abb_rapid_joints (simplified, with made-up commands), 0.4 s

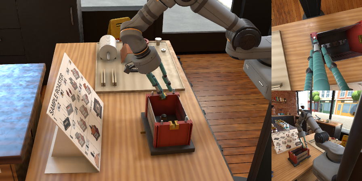R joints -1 4 48 91 -26 82 123, 492 -24 147, -47 -1 -88, -47 85 24, 34. Torso joints 875. Base. Camera 742 1085 877, -10 -83 -54, -99 11 2
MoveAbsJ [-1.2,4.4,47.6,91.5,-25.8,81.7,123.2], v10, fine, tool0;
g_MoveTo 34.3;
Set_torso [875.1];
Set_base [0.0,0.0,0.0];

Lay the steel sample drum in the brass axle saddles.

MoveAbsJ [-0.9,3.9,44.5,90.8,-27.5,86.5,121.3], v80, fine, tool0;
g_MoveTo 33.8;
